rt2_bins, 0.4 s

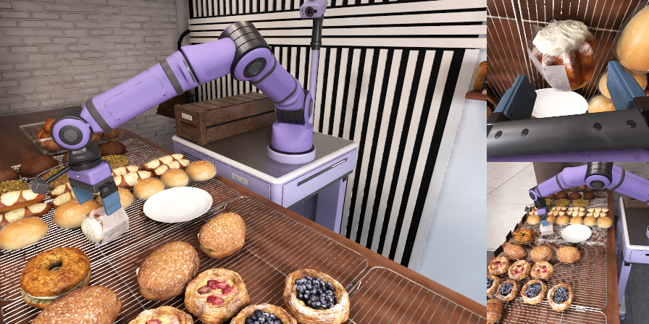R 221 -806 1030, -1 8 -100, -96 -29 -1, 94. Camera 922 -978 1400, -67 63 -39, 68 73 -1

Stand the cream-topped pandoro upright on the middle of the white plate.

0 130 121 123 170 141 126 0
